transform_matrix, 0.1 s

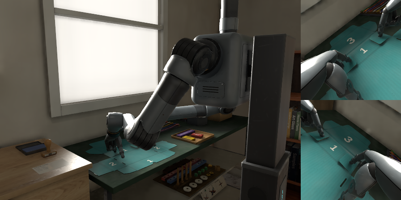R 558 -121 826, -14 15 -98, 98 13 -13, 67, tips 17 -13 122, 28 98 125, 6 44 75, -13 40 67. L 572 87 827, -17 -11 -98, -95 30 13, 72, tips 17 13 122, 29 -108 123, 6 -44 75, -13 -40 67. Base. Camera -291 869 1296, 63 -76 -16, -77 -63 0
right matrix: -0.106 0.984 -0.145 0.558 0.981 0.127 0.149 -0.121 0.165 -0.126 -0.978 0.826; gripper: 0.067; thumb: 0.017 -0.013 0.122; index: 0.028 0.098 0.125; middle: 0.006 0.044 0.075; ring: -0.013 0.040 0.067
left matrix: -0.278 -0.945 -0.173 0.572 -0.948 0.299 -0.110 0.087 0.156 0.133 -0.979 0.827; gripper: 0.072; thumb: 0.017 0.013 0.122; index: 0.029 -0.108 0.123; middle: 0.006 -0.044 0.075; ring: -0.013 -0.040 0.067
base: 0.000 0.000 0.000

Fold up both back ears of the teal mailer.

right matrix: -0.078 0.993 -0.090 0.552 0.991 0.087 0.099 -0.096 0.106 -0.081 -0.991 0.842; index: 0.028 0.097 0.126; middle: 0.006 0.043 0.075
left matrix: -0.277 -0.954 -0.111 0.568 -0.956 0.286 -0.071 0.086 0.100 0.087 -0.991 0.844; gripper: 0.073; index: 0.030 -0.109 0.122
